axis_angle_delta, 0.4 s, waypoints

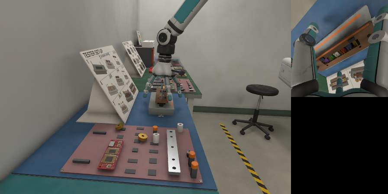R 615 -77 58, 5 2 -100, 95 31 6, 158, tips 0 -90 147, 113 -37 129, 52 72 147, -52 73 147, -112 -37 129. Camera 358 720 322, 37 -87 -32, -92 -40 2

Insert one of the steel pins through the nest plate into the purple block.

position: -0.2 0.7 0.4; rotation: -0.64 0.05 0.76 0.5; gripper: 14.2; thumb: 0.0 1.5 0.0; index: -0.1 0.1 0.1; middle: -0.6 -0.8 0.0; ring: 0.6 -0.9 0.0; little: 0.0 0.0 0.0
